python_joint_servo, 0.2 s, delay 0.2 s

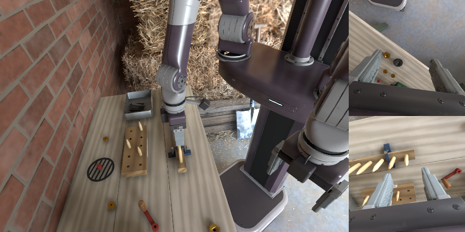R joints -16 25 29 102 0 24 43, 404 -87 205, 0 0 -100, 46 89 0, 57. L joints 12 -2 36 119 0 27 -12, 322 246 274, 0 0 -100, 0 100 0, 94. Torso joints 812. Base. Camera 624 290 684, -37 -65 -67, -83 56 -9
right.servo_j([-0.285, 0.445, 0.504, 1.782, 0.008, 0.412, 0.755])
right.gripper.move(0.057)
left.servo_j([0.215, -0.030, 0.636, 2.070, -0.001, 0.465, -0.215])
left.gripper.move(0.094)
torso.move(0.812)
base.move(0.000, 0.000, 0.000)

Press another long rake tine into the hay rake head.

finish()
